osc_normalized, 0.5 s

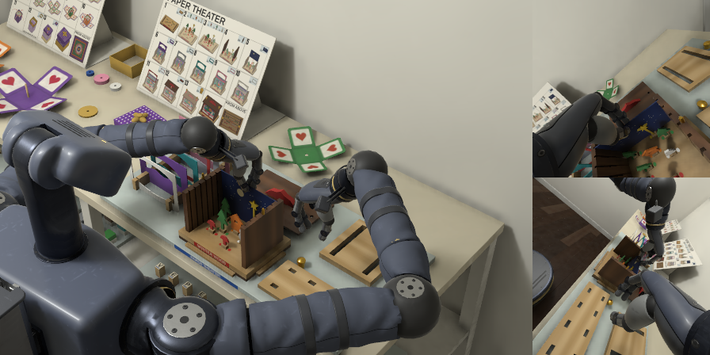R 528 -160 993, 0 0 -100, 13 99 0, 28, tips 15 25 125, 24 68 126, 6 68 125, -10 40 66, -22 39 59. L 605 60 956, 7 1 -100, -98 19 -6, 0, tips 16 -40 125, 24 -56 126, 8 -54 127, -10 -43 56, -22 -42 51. Base. Camera -488 -757 2066, 64 45 -62, 57 -82 -1

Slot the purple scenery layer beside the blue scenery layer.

[0.000, 0.000, 0.000, 0.000, 0.000, 0.000, 0.41, 0.000, 0.000, 0.000, 0.000, 0.000, 0.000, 0.000, 0.000, 0.000, 0.000, 0.000, 0.000, 0.000, 0.000, 0.000, 0.000, -0.001, 0.023, 0.000, 0.000, 0.000, 0.83, 0.000, 0.017, 0.000, 0.001, -0.007, -0.002, 0.001, -0.021, -0.002, 0.001, 0.010, 0.028, 0.001, 0.007, 0.024, 0.000, 0.000, 0.000]
